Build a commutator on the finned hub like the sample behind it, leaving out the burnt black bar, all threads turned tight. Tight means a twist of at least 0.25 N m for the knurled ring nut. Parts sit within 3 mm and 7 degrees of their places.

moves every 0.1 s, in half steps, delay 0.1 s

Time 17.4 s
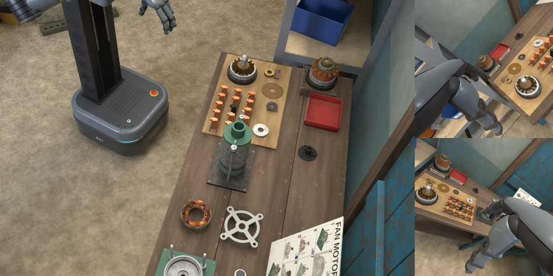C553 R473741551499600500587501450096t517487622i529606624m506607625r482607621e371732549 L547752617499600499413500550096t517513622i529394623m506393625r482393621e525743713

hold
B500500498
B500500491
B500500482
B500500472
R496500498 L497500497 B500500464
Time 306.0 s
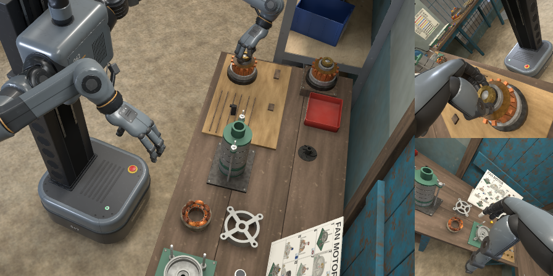C553 R471741428499600500592501460096t517487622i529606623m506607625r482607621e369731415 L555806584500600499570501571033t516478623i526428625m506429624r486457556e493737621

hold
L497498500503492500500t501493499i500503500m500502500
L497498500502480499500t500499500i500499500m500500501
L496498501502458499500t500501500m500499500e475482530
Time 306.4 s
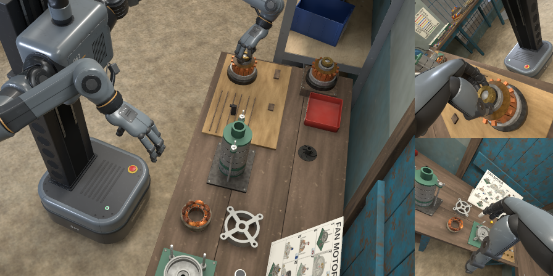C553 R471741428499600500592501460096t517487622i529606623m506607625r482607621e369731415 L555806583499600499568501573034t516479624i526428625m506429624r486457556e493737621

L496498501502436499500t500501500i500498500m500498500
L498500501502414499500t501501500i500497500m500497499
L500500503500398500500t501502500i500497500m500497500
L498500504499392498500t501505500i501495500m500495500r500502504
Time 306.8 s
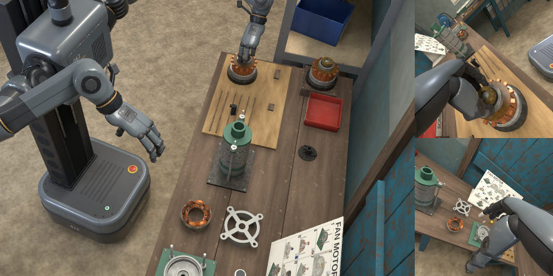C553 R471741428499600500592501460096t517487622i529606623m506607625r482607621e369731415 L555806583500600501523499597039t516482624i526426625m506427624r486457556e486733629

L498500504500394497500t501504500r500503506
L500498503500408497500m500496501r500502507
L500500500499422498500r500501506
L500500500499430498500r500500505
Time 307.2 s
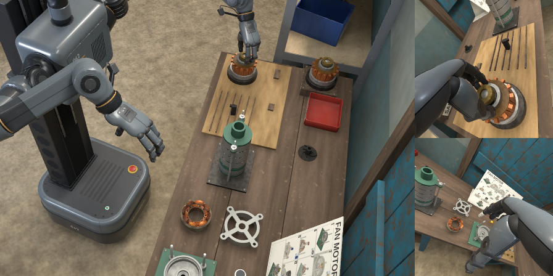C553 R471741428499600500592501460096t517487622i529606623m506607625r482607621e369731415 L555806585500600501452499588047t517485624i526422625m506422624r487460562e471730641

L500500500499432498500
L499500498499434498500
L499500498500436497500
L499500498500432497500
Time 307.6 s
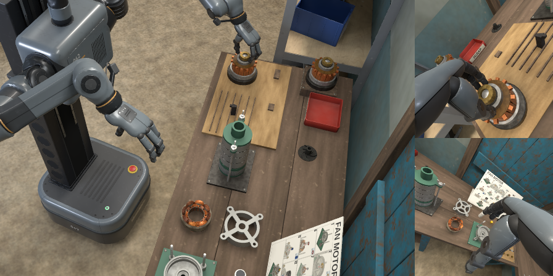C553 R471741428499600500592501460096t517487622i529606623m506607625r482607621e369731415 L555806585499600500416499554048t517486624i526422625m506421625r487460566e464729645

L500500500499424498500
L502498499499416498500
L502498499500406500500
L500500497500398500500e558502467
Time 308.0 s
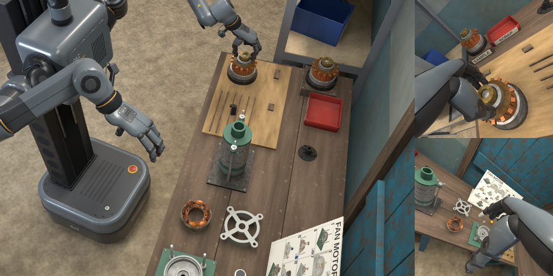C553 R471741428499600500592501460096t517487622i529606623m506607625r482607621e369731415 L555806584500600500400500498048t517486624i526422625m506421625r487460566e465730645

L500502497502394499500
L502498499502392499500
L500500500501392502500
L499500498501396502500e570504431
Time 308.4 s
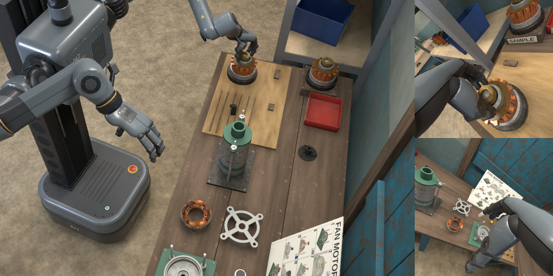C553 R471741428499600500592501460096t517487622i529606623m506607625r482607621e369731416 L555806584500600499431500428048t517486624i526422625m506421625r487460566e479731636

L499500498503404500500
L499498498503416500500
L499500496501436502500
L500500497498458501500
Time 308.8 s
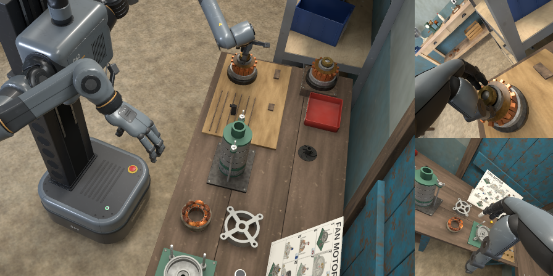C553 R471741428499600500592501460096t517487622i529606623m506607625r482607621e368731416 L555806584500600500491500400048t517486624i526422625m506421625r487460566e491733623

L500500500498478501500
hold
L497500500
hold
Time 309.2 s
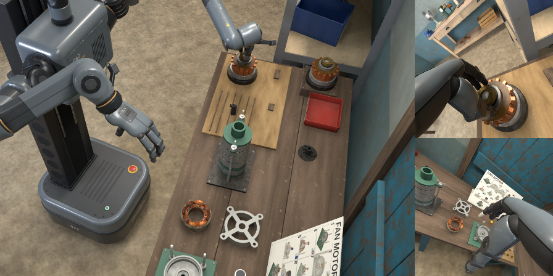C553 R471741428499600500592501460096t517487622i529606623m506607625r482607621e368731416 L555806584500600500506500400048t517486624i526422625m506421625r487460566e493734620

Lt500497500i500503500m500503500
L500500500500502500500t500495500i500505500m500506500
L500500500500506500500t500495500i499505500
L498500501500510500500t500495500i499506500m500501500
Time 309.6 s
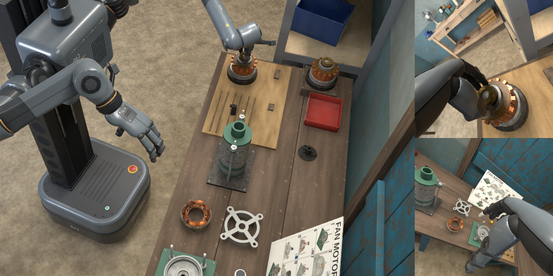C553 R471741428499600500592501460096t517487622i529606623m506607625r482607621e368731416 L555806584500600500505500400044t517484624i526424625m506423625r487460566e493734620

L498500501500514500500t500496500i499506500
L500500500500534500500t500501500i499506500
L501502502500556500500t500494499i500504499m500505499e475488530
L500502503500582500500t501481496i499510498m500511497r500500498
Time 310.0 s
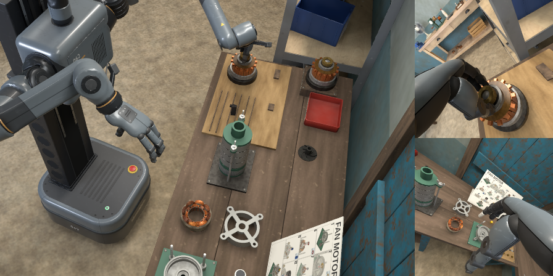C553 R471741428499600500592501460096t517487622i529606623m506607625r482607621e368731416 L555806584500600500484500401039t517481624i526429625m506424625r487460566e492733622

L500502500498604501500t502468491i499515496m500516495r500500497
L498502501498612501500t502467489i499517495m500514495
L500502503498614501500t503466488i498520494m500515495r500500497
L500502503498614501500t503467489r500500497
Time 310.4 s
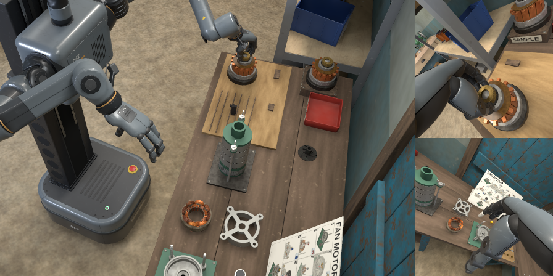C553 R471741428499600500592501460096t517487622i529606623m506607625r482607621e369731416 L555806584500600501421500439032t517478623i526429625m506430624r487459564e480731635

L500500500498612501500
L500500500497600500500r500500497
L498500501497584500500
L498500501498562501500
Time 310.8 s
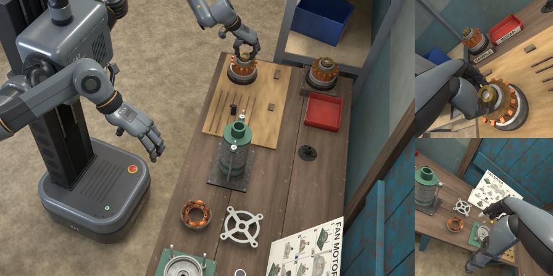C553 R471741428499600500592501460096t517487622i529606623m506607625r482607621e369731416 L555806584501600501401500512032t517478624i526429625m506430624r487459560e466730644

L498500501498546501500r500499497
L497500500498538501500
L498500501500536503500
L498500501500538503500
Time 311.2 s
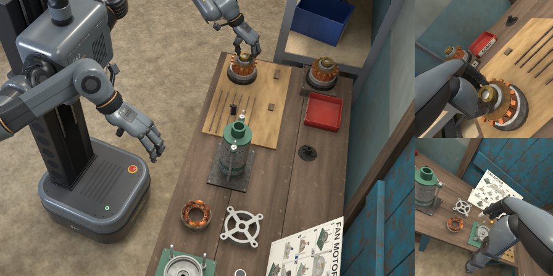C553 R471741428499600500592501460096t517487622i529606623m506607625r482607621e369731416 L555806584501600500411501545032t517477624i526429625m506430624r487459557e463729646

L497500500500538503500r500499499
L497500500500538503500
L497500500500538503500
L497500500500538503500
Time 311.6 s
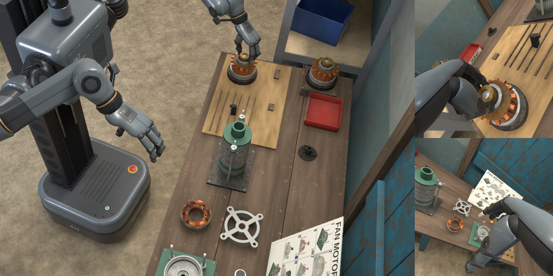C553 R471741428499600500592501460096t517487622i529606623m506607625r482607621e368731416 L556806584501600500427501568032t517478624i526429625m506430624r486458556e464729645

L497500500500538503500
L497500500501538502500
L497500500501538502500
L497500500500538503500e525494483
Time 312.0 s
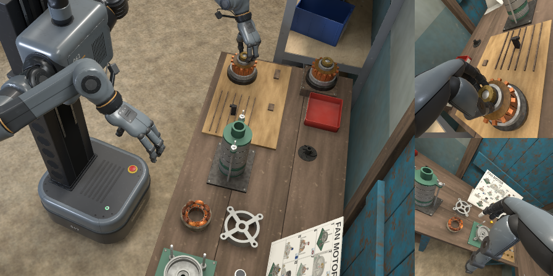C553 R471741428499600500592501460096t517487622i529606623m506607625r482607621e368731416 L556806584501600500445501584032t517478624i526429625m506430624r486458556e468729643

L497500500501538504500
L497500500503538503500
L496500501501538502500
L494500499501538502500
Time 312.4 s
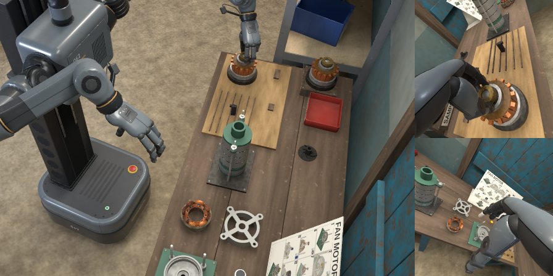C553 R471741428499600500592501460096t517487622i529606623m506607625r482607621e368731416 L556806584501600500474501596032t517478624i526429625m506430624r486458556e473729640

L494500499501536502500
L494500499500528503500
L494500499503520503500
L493500501503516503500
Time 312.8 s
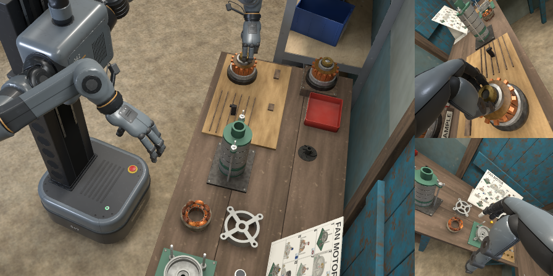C553 R471741428499600500592501460096t517487622i529606623m506607625r482607621e368731416 L556806584501600499495501600032t519478624i526429625m506430624r486458556e478730636

L497498500500498500500
Lt500467489m500515494
hold
hold
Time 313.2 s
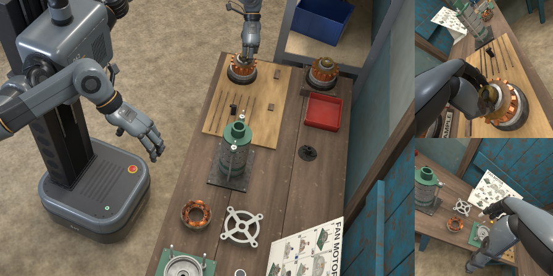C553 R471741428499600500592501460096t517487622i529606623m506607625r482607621e368731416 L556806584502600499495501600032t518478624i526429625m506430625r486458556e478730636

hold
Lt500473492i499516496m500512495
Lt500490498i500506499m500505498
Lt500501500i500499500m500499500
Lt500501500i500499500
Lt500502500i500498500m500498500
Lt500502500i500498500m500497500
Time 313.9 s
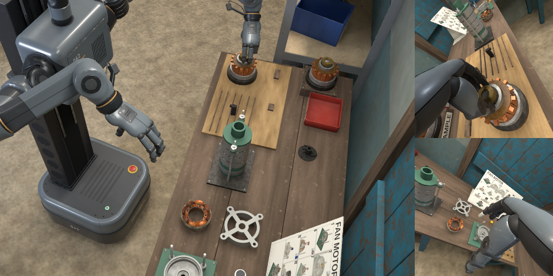C553 R471741428499600500592501460096t517487622i529606623m506607625r482607621e368731416 L556806584501600499495501600036t518480624i526427625m506429625r486458556e478730636

Lt500505500i500495500m500495500r500500501
Lt500509500i501491500m500490500r500501505
Lt499513500i501487500m500486500r500502508
Lt499515500i501484500m500483500r500502508
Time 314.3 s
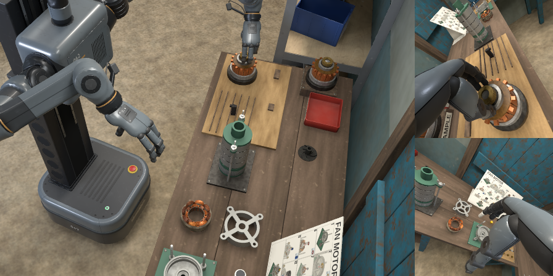C553 R471741428499600500592501460096t517487622i529606623m506607625r482607621e368731416 L556806584501600499496501600045t518484624i526422625m506424625r487458557e478730636

Lt499515500i501485500m500484500
Lr500500503
Li500496499
hold
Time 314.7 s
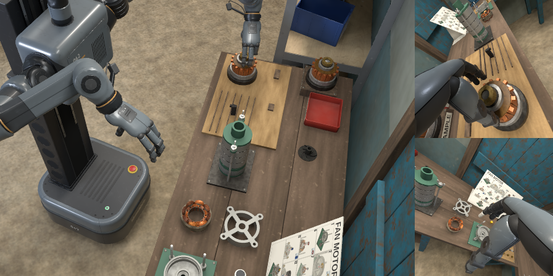C553 R471741428499600500592501460096t517487622i529606623m506607625r482607621e368731416 L556806584501600499496501600082t516502624i528403625m506404625r487460566e478730636

Lr500500501
hold
L500498500
hold
L500494500
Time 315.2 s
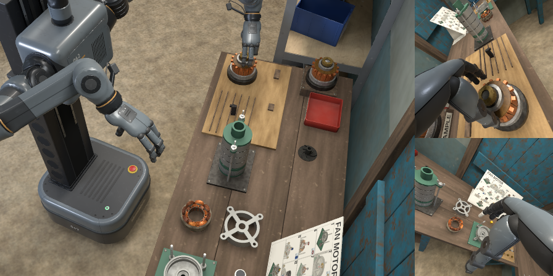C553 R471741428499600500592501460096t517487622i529606623m506607625r482607621e368731416 L556806584501600499496501600084t516503624i528403624m506403625r487460567e478730636

L498480501
L498460501
L487440503
L472424507
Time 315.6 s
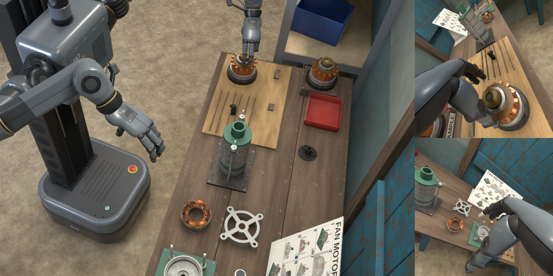C553 R471741428499600500592501460096t517487622i529606623m506607625r482607621e368731416 L556801584501600499496501600084t516503624i528403624m506403625r487460567e477729637

L448424511
L426434516
L420448518
L426458516498500501500
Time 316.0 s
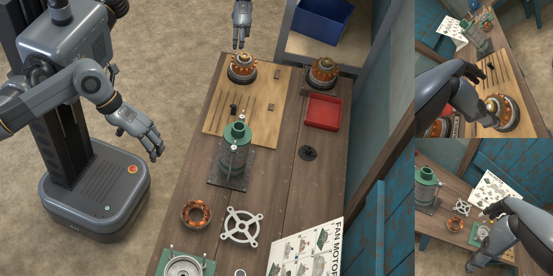C553 R471741428499600500592501460096t517487622i529606623m506607625r482607621e368731416 L543784587502600499495501600084t516503624i528403624m506403625r487460567e465727644

L442472514
L461480508
L480490503
L494496502
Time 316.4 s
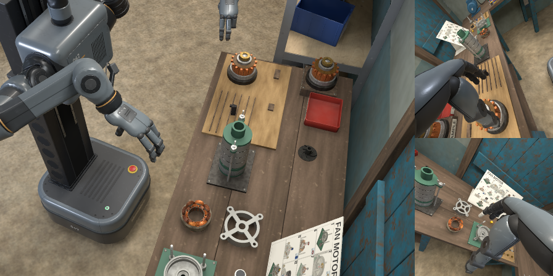C553 R471741428499600500592501460096t517487622i529606623m506607625r482607621e369731416 L532779590502600499495501600084t516503624i528403624m506403625r487460567e452727649

hold
hold
hold
hold
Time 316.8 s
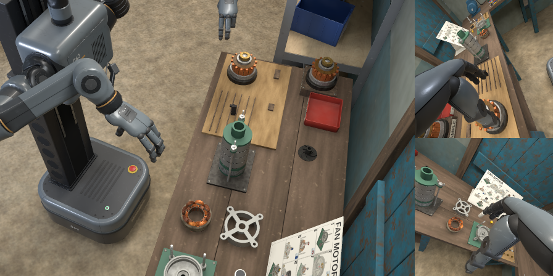C553 R471741428499600500592501460096t517487622i529606623m506607625r482607621e368731416 L531778590501600499495501600084t516503624i528403624m506403625r487460567e452727649

hold
hold
hold
hold
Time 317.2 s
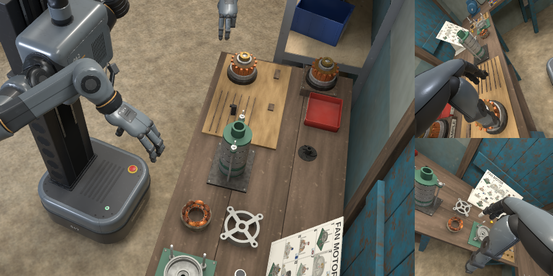C553 R471741428499600500592501460096t517487622i529606623m506607625r482607621e368731416 L531778590501600499495501600084t516503624i528403624m506403625r487460567e452727649

hold
hold
hold
hold
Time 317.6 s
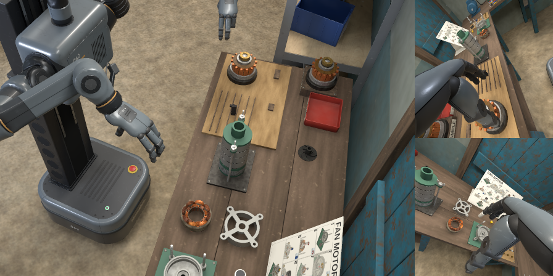C553 R471741428499600500592501460096t517487622i529606623m506607625r482607621e368731416 L531778590501600499495501600084t516503624i528403624m506403625r487460567e452727649

done
